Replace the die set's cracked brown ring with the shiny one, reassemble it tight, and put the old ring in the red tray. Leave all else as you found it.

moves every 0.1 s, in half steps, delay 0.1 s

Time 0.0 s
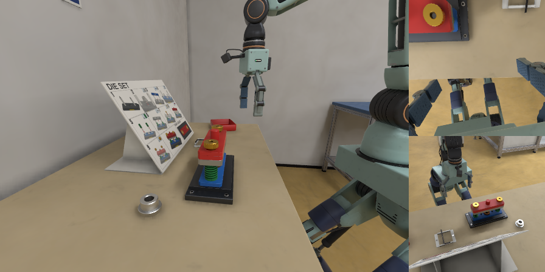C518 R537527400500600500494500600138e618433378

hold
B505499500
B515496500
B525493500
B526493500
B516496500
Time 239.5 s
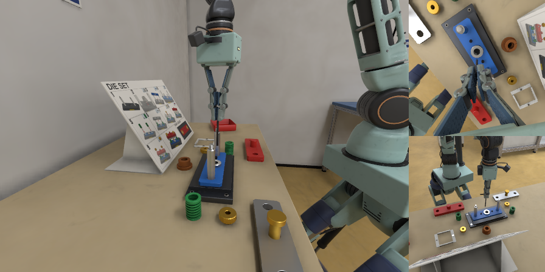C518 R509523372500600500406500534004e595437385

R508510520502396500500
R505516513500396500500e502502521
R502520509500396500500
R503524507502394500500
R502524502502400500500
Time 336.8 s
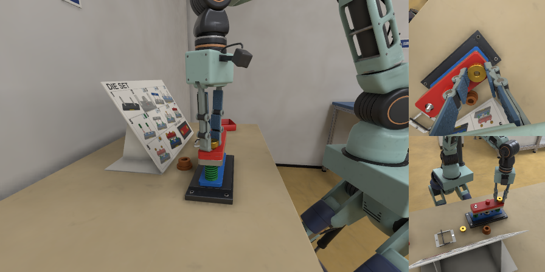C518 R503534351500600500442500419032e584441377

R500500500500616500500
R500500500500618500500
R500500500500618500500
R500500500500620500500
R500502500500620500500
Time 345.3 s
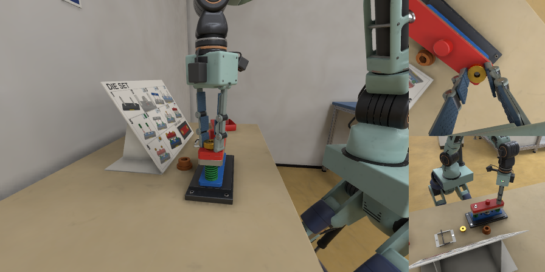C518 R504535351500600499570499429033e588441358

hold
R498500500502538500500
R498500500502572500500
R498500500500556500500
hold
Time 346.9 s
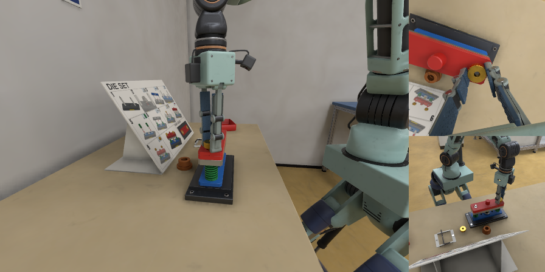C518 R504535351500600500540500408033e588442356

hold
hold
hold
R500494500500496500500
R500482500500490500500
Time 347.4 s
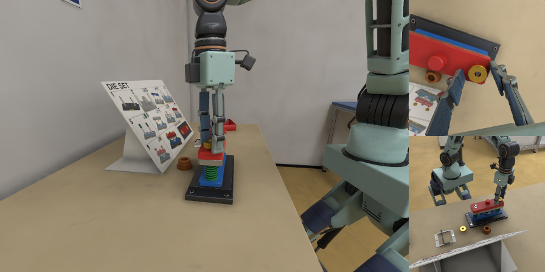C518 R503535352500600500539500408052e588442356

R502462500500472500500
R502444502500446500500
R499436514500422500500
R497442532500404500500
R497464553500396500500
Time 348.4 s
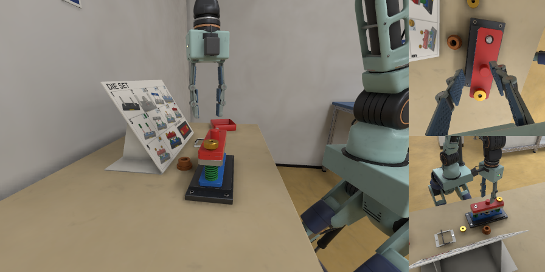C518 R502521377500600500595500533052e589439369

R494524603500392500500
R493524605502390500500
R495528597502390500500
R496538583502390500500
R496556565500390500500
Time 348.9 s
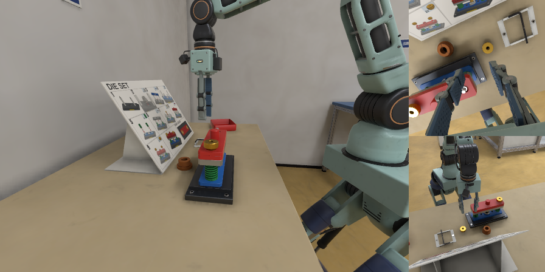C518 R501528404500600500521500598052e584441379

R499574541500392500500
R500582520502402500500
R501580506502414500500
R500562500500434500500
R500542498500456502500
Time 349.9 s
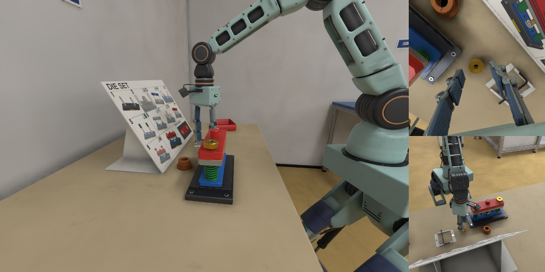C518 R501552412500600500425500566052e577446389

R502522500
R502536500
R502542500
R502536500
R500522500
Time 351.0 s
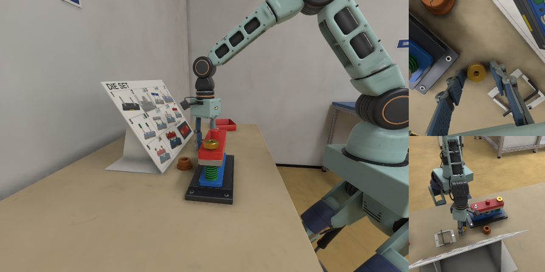C518 R501562412500600500425500566052e574448390

R500500500500500500460
R500500500500500500466
hold
hold
hold
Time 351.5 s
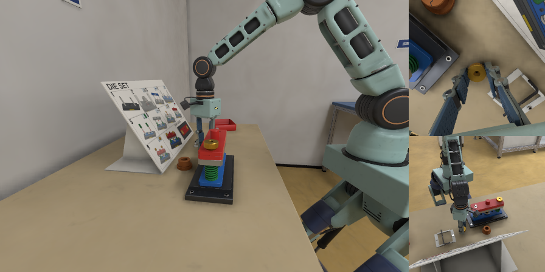C518 R501562412500600500425500566033e574448390

R500486500500494500500
R500472500500486500500
R500450500500468500500
R500432500498444500500
R502412492500422500500
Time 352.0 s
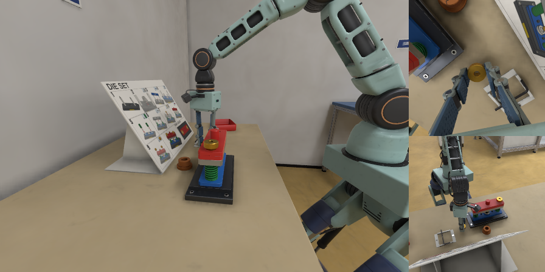C518 R501555412500600500414500551033e576447390

R506404483500408500500
R513410460500400498500
R521424441500398498500
R527436424500400500500
R530450419500406500500
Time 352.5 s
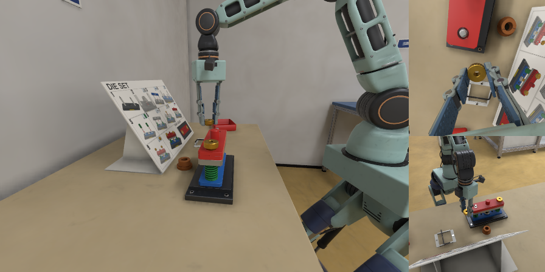C518 R505532402500600500406500465033e587440389

R526472428500414498500
R518494445498424498500
R509510469498446500500
R505516489498468500500
R500512498498484500500
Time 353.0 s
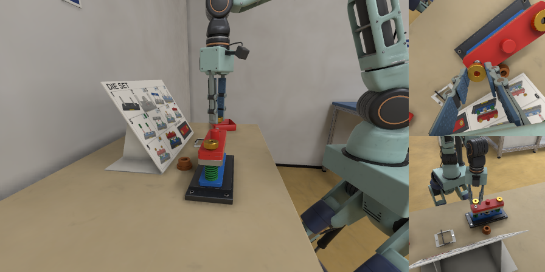C518 R510528387500600500449500414033e595437385

hold
hold
hold
R500508500
R500516500
R500518500
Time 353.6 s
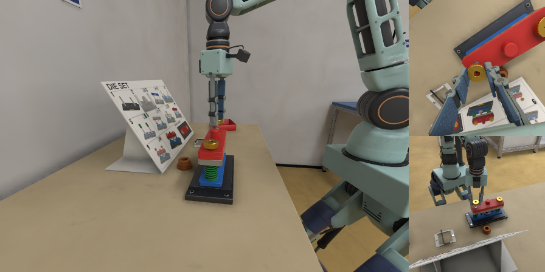C518 R510530387500600500453500412033e594437386

R500514500
R500508500
hold
hold
R500502502502550500500
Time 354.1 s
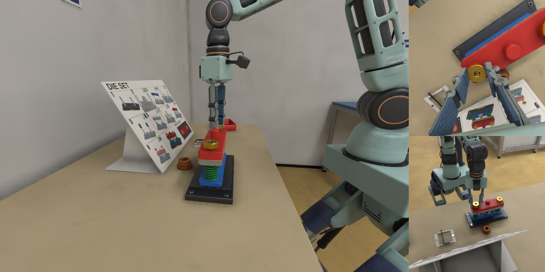C518 R510533387500600499453500412033e594437386

R500502502502600500500
R500502502500618500500
R500502502500620500500
R500502502500620500500
R500502502500620500500
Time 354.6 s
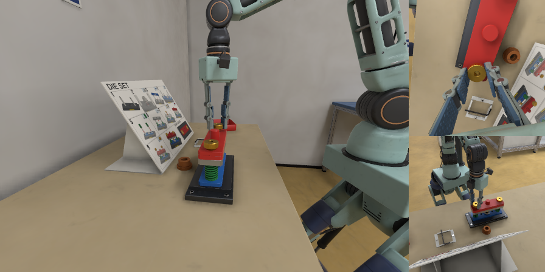C518 R510533387500600500404500473033e594437383

R500502502500618500500
R498502502500620500500
R498502502500620500500
R498502502500618500500
R498502502500618500500
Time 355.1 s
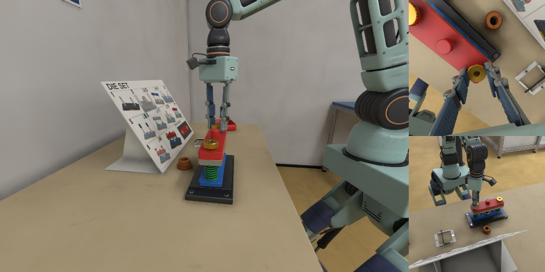C518 R510533387500600500435500576033e593437380

R498502502500618500500
R498502502500620500500
R498502502500620500500
R498502502500618502500
R498502502500618502500
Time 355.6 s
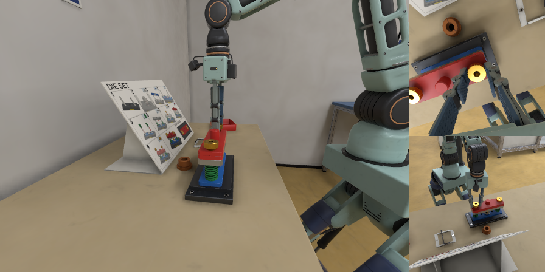C518 R510533387500600500540500592033e593437378

R500502502500618500500
R499502504500618502500
R499502504500618502500
R499502504500620500500
R500502502500620500500
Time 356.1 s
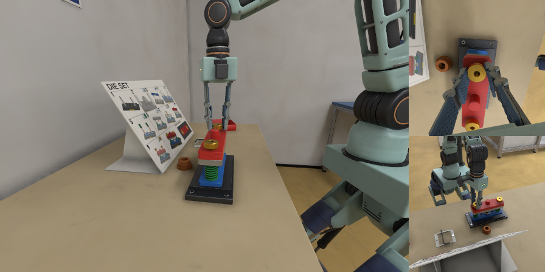C518 R510533387500600500599500516033e593437375

R500502502502620500500
R500502502502620500500
R500502502500610500500
R500502502502568500500
R500502502502526500500
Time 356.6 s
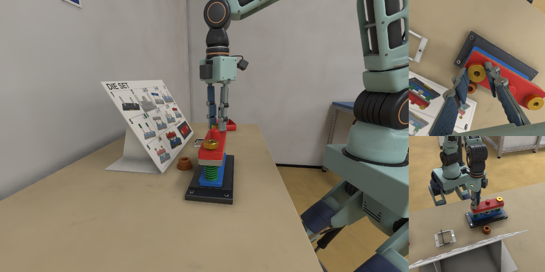C518 R510533387500600500557500418033e592437372

hold
hold
R500502502500498500511
hold
hold
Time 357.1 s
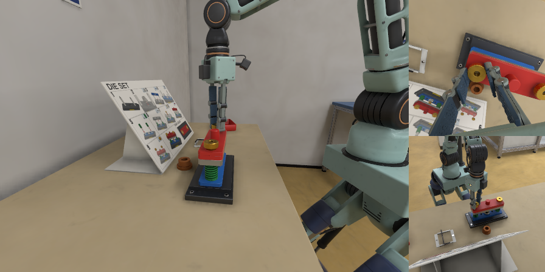C518 R510533387500600500539500408036e592437372

hold
R500500500502492500500
R500500500500450500500
R500500500500406500500
R500500500500386500500
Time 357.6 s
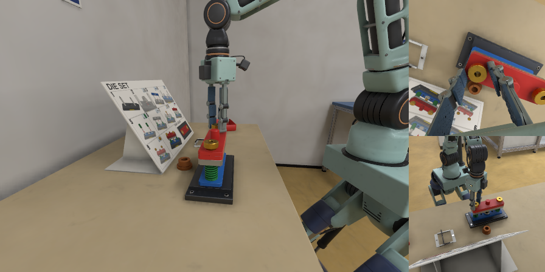C518 R510533387500600500554500416044e592437372

R500500500500382500500
R500500500500382500500
R500500500500380500500
R500500500500380500500
R500500500500380498500
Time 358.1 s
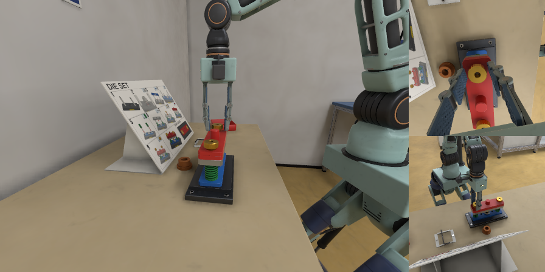C518 R510533387500600500600500510044e593437375

R500500500500382498500
R500500500500382500500
R500500500500382500500
R500500500500382500500
R500500500500382500500
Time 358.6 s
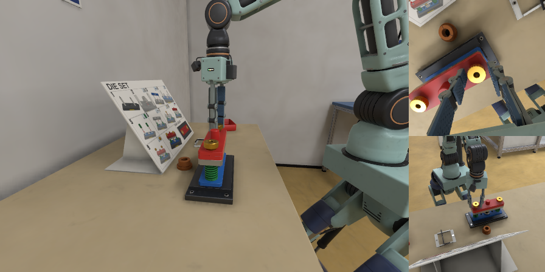C518 R510533387500600500534500594044e593437378

R500500500500382500500
R500500500500380498500
R500500500500382498500
R500500500500384500500
R500500500500382500500
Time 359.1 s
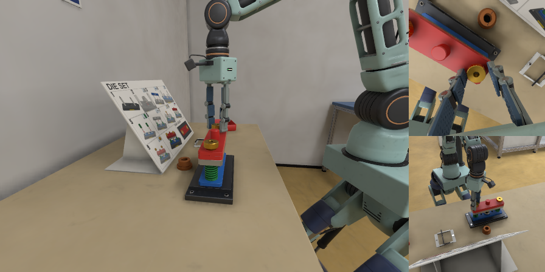C518 R510533387500600500430500572044e593437381

R500500500500382500500
R500500500500380500500
R500500500500382500500
R500500500500382500500
R500500500500382500500
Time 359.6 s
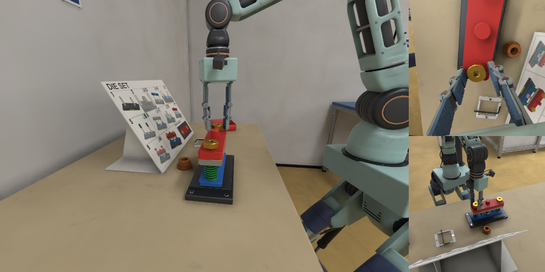C518 R510533387500600500405500468044e593437383

R500500500500390500460
R500500500500432500460
R500500500500476500460
hold
hold
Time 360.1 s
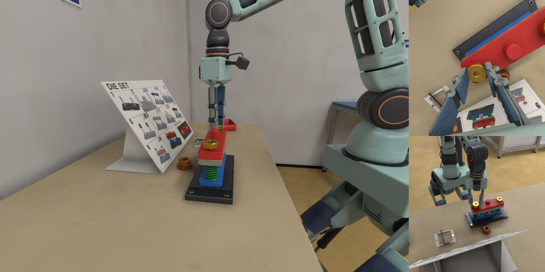C518 R510533387500600500453500412033e593437385

hold
R500500500500508500500
R500500500500550500500
R500500500500596500500
R500500500500614500500
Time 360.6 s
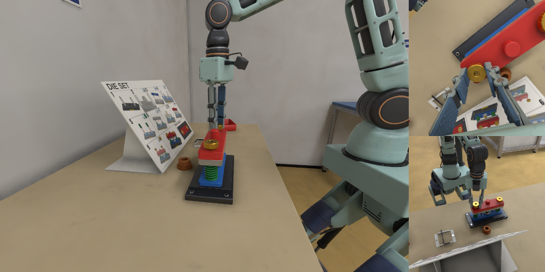C518 R510533387500600500440500420032e593437385

R500500500500618500500
R500500500500618500500
R500500500500620500500
R500500500500618500500
R498500500500618500500
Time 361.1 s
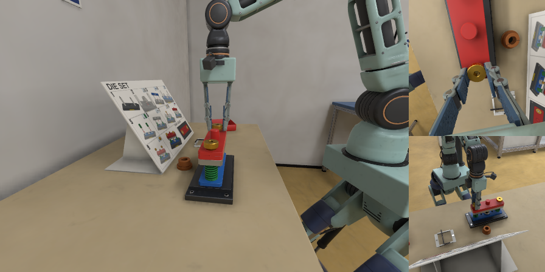C518 R510533387500600500402500519032e593437382

R498500500500620500500
R498500500500618500500
R498500500500618500500
R498500502502618500500
R498500502502620500500
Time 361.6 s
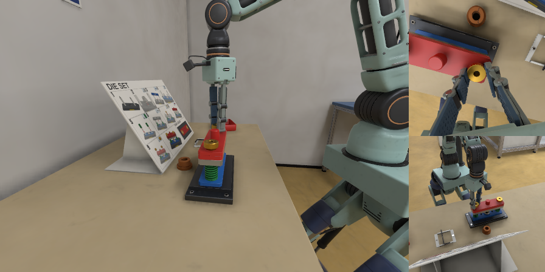C518 R510534387500600500463500593032e593437379

R498500502500620500500
R498500502502620500500
R497500503502618500500
R497500503502618500500
R497500503502618500500
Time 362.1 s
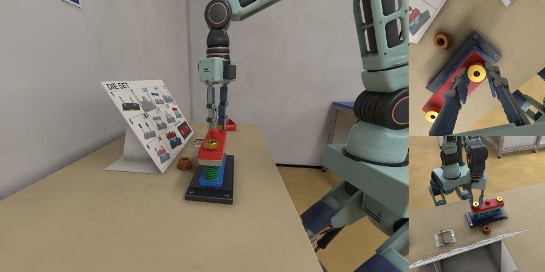C518 R510534387500600500568500573032e593437376

R497500503502618500500
R499500504502620500500
R499500504500620500500
R499500504500618500500
R499500504502618500500
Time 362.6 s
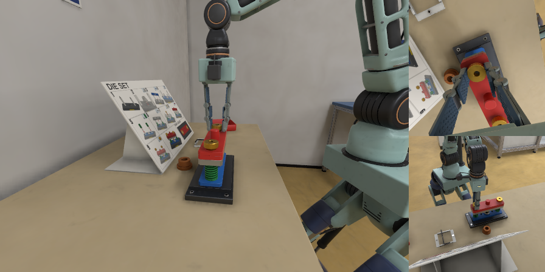C518 R510534386500600500596500471032e592437373

R501500504502612500500
R501500504500570500500
R501500504500526500500
hold
hold
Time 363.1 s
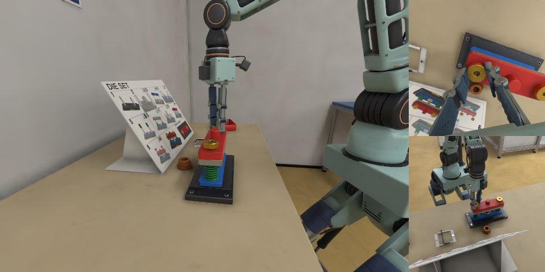C518 R510534387500600499539500408032e592438371

R502500502502500500512
hold
R502500502500498500500
hold
R500500500500490500500
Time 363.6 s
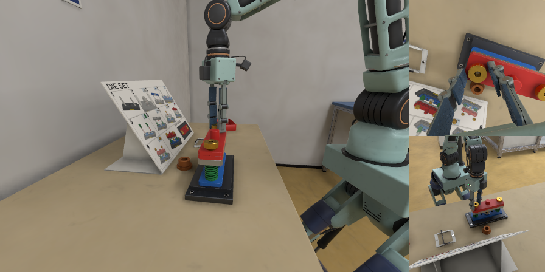C518 R510534387500600500539500408045e592437371

R500500500500450500500
R500500500500406500500
R500500500500386498500
R500500500500382498500
R498500500500380500500
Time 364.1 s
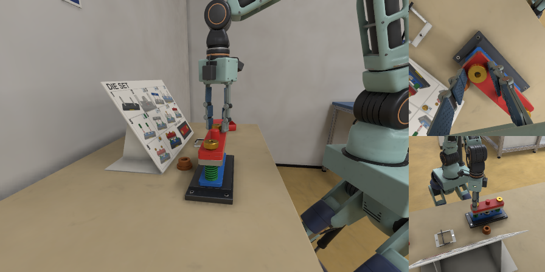C518 R510534387500600500584500445045e592437373

R500500500500382500500
R500500500500382500500
R500500498500382500500
R500500500500382500500
R500500500500382500500
